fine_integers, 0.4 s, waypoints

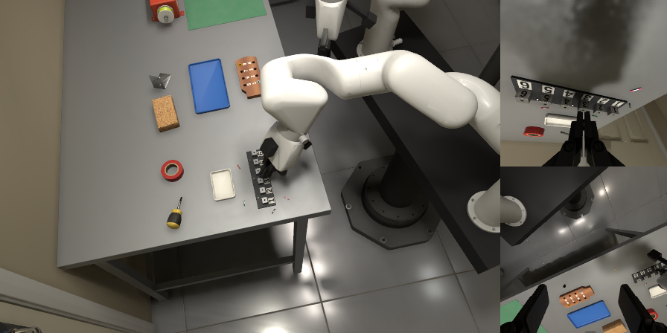R 360 -160 241, -1 3 -100, 60 80 2, 89. L 614 29 58, 49 9 -87, -17 98 0, 2. Camera 759 497 1042, -10 -45 -89, -93 36 -8
35997,-16045,24081,-9939,-29640,-455,8900,61384,2905,5822,-2270,26131,641,192

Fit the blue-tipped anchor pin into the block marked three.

35991,-16051,24083,-9940,-29641,-458,8900,61509,2854,5002,-2305,26206,562,0
